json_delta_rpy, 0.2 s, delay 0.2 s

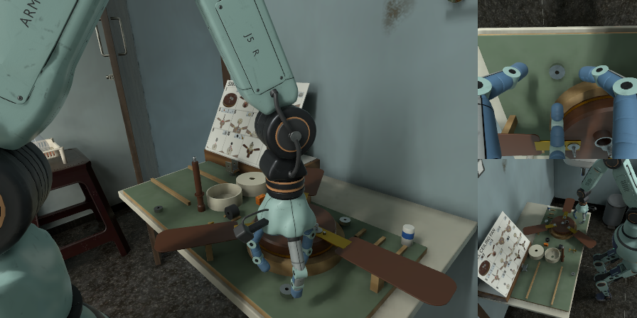R 285 -180 833, -1 0 -100, 68 73 -1, 67, tips 0 -49 147, 33 19 147, -32 19 147. Base. Camera -77 -395 1198, 72 60 -35, 62 -78 -8

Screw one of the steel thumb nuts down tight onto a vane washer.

{"arm": {"position": {"x": -0.1, "y": -0.1, "z": -0.4}, "grip": 0.28, "thumb": {"thumb_x": 0.0, "thumb_y": 8.1, "thumb_z": -0.5}, "middle": {"middle_x": 1.9, "middle_y": -1.3, "middle_z": 0.0}}}
